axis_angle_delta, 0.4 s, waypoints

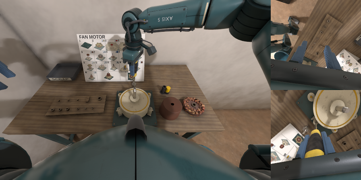R 485 8 189, 0 0 -100, -91 42 0, 29. L 310 389 296, 0 0 -100, 94 34 0, 44. Base. Head 0 50. Camera 106 0 492, 64 0 -77, 0 -100 0

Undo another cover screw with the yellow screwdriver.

right position: -0.1 0.0 -0.4; rotation: 0.01 0.00 1.00 50.4; gripper: 0.0
left position: 0.0 0.0 0.0
base: 0.0 0.0 0.0
